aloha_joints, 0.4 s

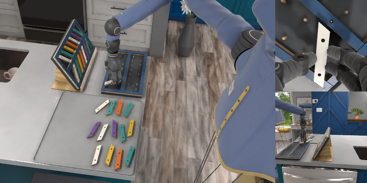R joints 101 59 -119 103 -70 1 6, 707 -466 982, -1 0 -100, -60 80 0, 14, tips 0 -19 176, 15 18 178, -15 17 178. Torso joints 843. Base. Camera 483 886 2149, 4 -74 -67, -99 -11 6
[1.770, 1.028, -2.085, 1.802, -1.224, 0.020, 0.102, 0.09, 0.000, -0.019, 0.176, 0.015, 0.018, 0.178, -0.015, 0.017, 0.178, 0.843, 0.000, 0.000, 0.000]

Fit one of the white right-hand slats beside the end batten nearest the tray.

[1.757, 1.037, -2.084, 1.814, -1.205, 0.003, 0.106, 0.00, 0.000, -0.007, 0.172, 0.015, 0.009, 0.175, -0.015, 0.006, 0.174, 0.843, 0.000, 0.000, 0.000]
